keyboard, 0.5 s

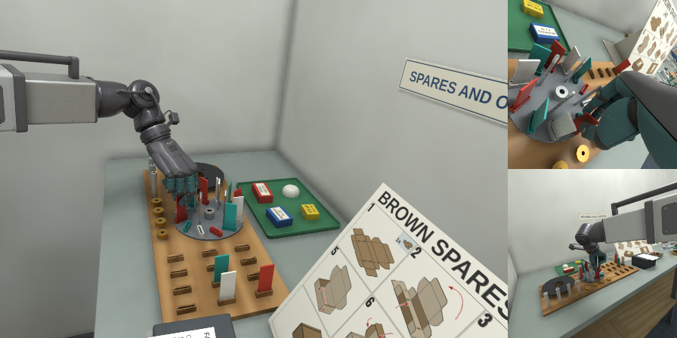R -129 403 660, -1 100 -3, 83 -1 -56, 10, tips 15 35 122, 24 60 122, 6 61 123, -8 31 78, -18 32 70. Base. Camera 1335, 4 43 90, 100 -9 0

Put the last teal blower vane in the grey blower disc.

> d16 r41 s30 i2 e7 l1 x1
